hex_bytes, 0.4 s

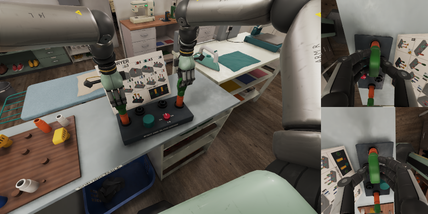R 116 391 542, 2 100 -3, 41 -4 -91, 15, tips 0 -17 144, 23 16 146, 0 15 146, -23 15 146. L -188 395 412, 0 100 -2, -39 2 92, 15, tips 0 17 144, 23 -16 146, 0 -16 146, -23 -16 146. Base. Camera 1477, 0 73 68, 100 0 0

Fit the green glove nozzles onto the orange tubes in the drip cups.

7FA7F88E87F78017FEFFD80080080080080080080080080080080080080780A8C6800800800FFB80080080080080E7FD80080080080080D7FD800800800
